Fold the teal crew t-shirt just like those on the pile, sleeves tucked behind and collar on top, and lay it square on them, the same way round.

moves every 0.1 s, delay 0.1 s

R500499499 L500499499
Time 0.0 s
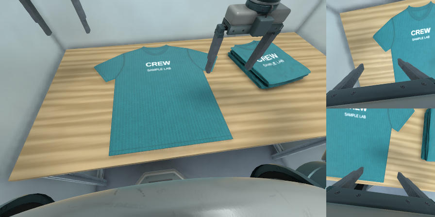C557 R556574340500600500599500512128e637519316 L415563377500600500599500512128e374508303 E494557

E490497
E464488
E431477
E401467
E388463
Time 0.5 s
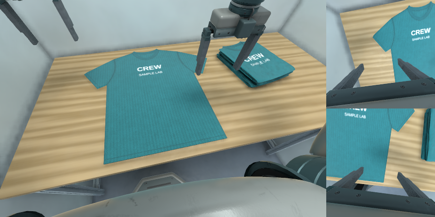C554 R538575346500600500596500528128e621520336 L392564359500600500596500528128e365509280 E484554

E395466
E422475
hold
hold
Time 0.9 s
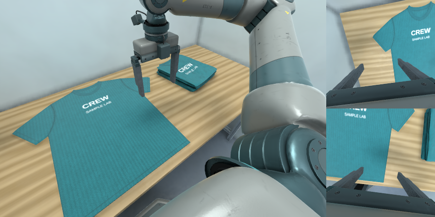C546 R490577349500600500577500564128e570523373 L351567303500600500577500564128e357511218 E460546

hold
hold
hold
hold
hold
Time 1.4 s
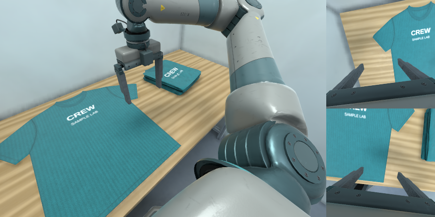C545 R485578348500600500574500567128e564523375 L348567296500600500574500567128e358512212 E458545

R500500502500501500500 L504500498500501500500
R500501505500502500496 L509502498500502500496
R499503511501503500500 L516505498500503500500
R498505517501504501495 L523507498500504500495
R497507524501506501500 L532510497500506500500
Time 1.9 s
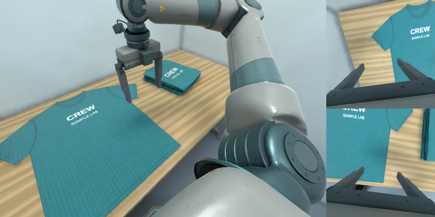C545 R484578351500600500576500565119e565524376 L352568296500600500576500565119e358512211 E458545

R496509530501507501494 L539512497500507500494
R495512536501509501500 L548515496500509500500
R494514542502510501493 L554518496500510500493e500501502
R493515546502511501500 L559520495500511499500e501500505
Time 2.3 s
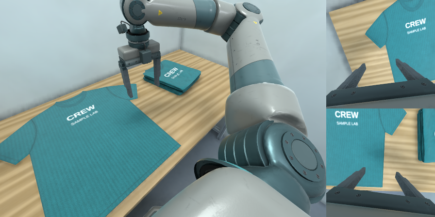C545 R482582362499600501581500558106e566528376 L365573295499600500581501558106e357513211 E458545

R493515548502512501493 L562521495500512499493
R493515548502512501500e497506502 L563521495500512499500
R493515549502512501493e493508503 L563521495500512499493
R493515549503512501500e492507503 L563521495500512499500
